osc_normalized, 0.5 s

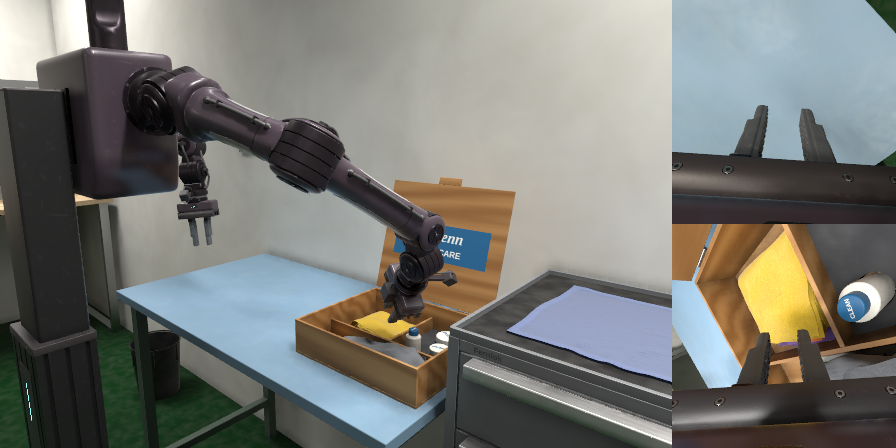R 456 -420 101, 32 58 -75, -37 -65 -66, 26. L 362 216 173, 0 -14 -99, -57 81 -11, 31. Base. Camera -363 -1035 523, 71 68 -21, 69 -72 0

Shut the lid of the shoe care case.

[-0.156, -0.038, 0.391, -0.142, 0.110, -0.395, 0.35, -0.002, -0.001, 0.001, 0.000, 0.000, 0.000, 0.44, 0.000, 0.000, 0.000]
